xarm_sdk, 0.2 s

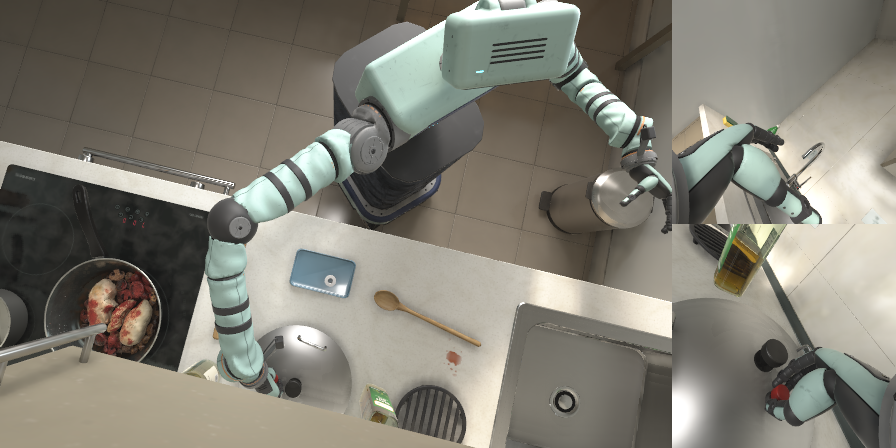R 429 -675 43, 0 0 -100, 98 -20 0, 15, tips 13 24 104, 20 51 105, 3 53 105. L 510 210 216, 43 -89 17, -89 -44 -7, 81, tips 13 10 103, 18 -89 104, 3 -89 105. Base. Camera 263 -399 1046, -8 5 -100, 51 86 0
right.set_servo_cartesian([428.6, -675.3, 42.5, -179.8, 0.2, 78.6])
right.set_gripper_position(157)
right.move_thumb(13.4, 24.4, 103.9)
right.move_index(19.7, 50.6, 105.2)
right.move_middle(3.2, 53.3, 105.4)
left.set_servo_cartesian([510.4, 210.3, 215.7, -23.2, -79.6, 139.3])
left.set_gripper_position(850)
left.move_thumb(12.7, 10.3, 103.3)
left.move_index(17.8, -89.0, 104.3)
left.move_middle(3.4, -89.5, 105.3)
base.move(0.0, 0.0, 0.0)

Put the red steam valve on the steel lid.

right.set_servo_cartesian([428.4, -676.4, 40.7, -179.7, 0.2, 78.6])
right.set_gripper_position(217)
right.move_thumb(13.4, 20.4, 103.9)
right.move_index(19.7, 55.6, 105.2)
right.move_middle(3.2, 57.2, 105.4)
left.set_servo_cartesian([510.7, 209.1, 215.8, -23.4, -79.6, 139.5])
